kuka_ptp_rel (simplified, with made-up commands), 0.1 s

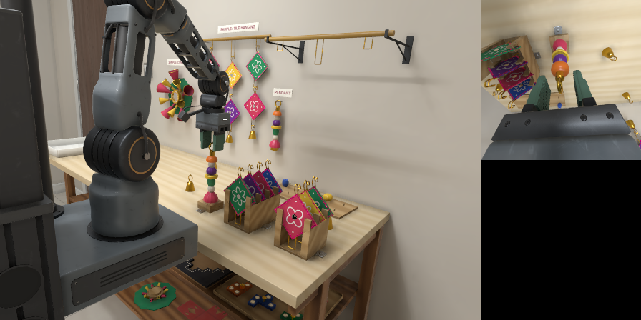R joints -16 2 123 0 54 11, 392 98 208, 1 1 -100, -8 100 1, 42. Torso joints 448. Base. Camera -228 -604 410, 71 66 -25, 69 -72 5

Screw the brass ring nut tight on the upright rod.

PTP_REL {A1 -0.01, A2 -0.20, A3 -0.15, A4 -0.02, A5 0.34, A6 0.02}
GRIP(81.6)
